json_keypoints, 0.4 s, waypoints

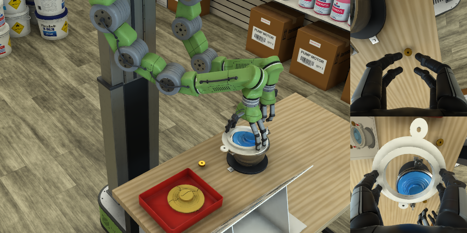R 549 68 1023, 3 -3 -100, -100 -8 -3, 126, tips 18 -71 147, 18 72 146, -18 73 146, -18 -71 147. L 434 312 932, -1 0 -100, -92 39 1, 26, tips 18 21 147, 18 -21 147, -18 -21 147, -18 21 147. Base. Camera 1319 -942 2049, -60 52 -60, 64 77 2
{"right": {"points": [545.3, 71.5, 1142.6, 622.1, 74.4, 1025.0, 476.6, 62.0, 1020.4], "thumb": [18.1, -71.2, 146.9], "index": [18.4, 72.3, 146.3], "middle": [-18.4, 72.9, 145.9], "ring": [-18.4, -71.5, 146.6]}, "left": {"points": [435.4, 312.8, 1051.9, 412.9, 321.2, 932.1, 455.1, 303.6, 931.7], "thumb": [18.3, 20.8, 146.9], "index": [18.4, -20.9, 146.7], "middle": [-18.4, -20.9, 146.6], "ring": [-18.4, 20.6, 146.5]}, "base": [0.0, 0.0, 0.000]}

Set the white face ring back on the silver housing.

{"right": {"points": [522.9, 139.3, 1123.1, 588.4, 152.1, 1003.4, 458.3, 126.4, 1002.8], "thumb": [16.3, -37.1, 151.5], "index": [21.4, 27.4, 150.5], "middle": [-15.4, 24.5, 150.1], "ring": [-15.4, -22.8, 149.6]}, "left": {"points": [433.4, 312.4, 1006.4, 412.5, 320.9, 886.3, 455.1, 303.1, 886.5], "thumb": [18.3, 21.0, 146.9], "index": [18.4, -20.5, 146.8], "middle": [-18.4, -21.2, 146.3], "ring": [-18.4, 20.9, 146.6]}, "base": [-0.1, 0.2, 0.000]}
